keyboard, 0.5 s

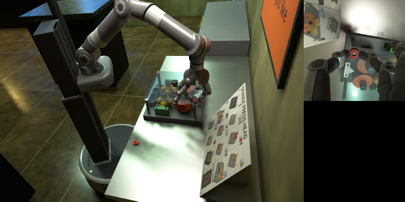R 118 693 830, -4 100 1, -99 -4 14, 19, tips 0 -23 175, 30 95 176, 0 20 176, -30 95 176. Base. Camera 863, -9 63 77, 99 14 0

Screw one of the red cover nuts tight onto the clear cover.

> r1 e23 x15
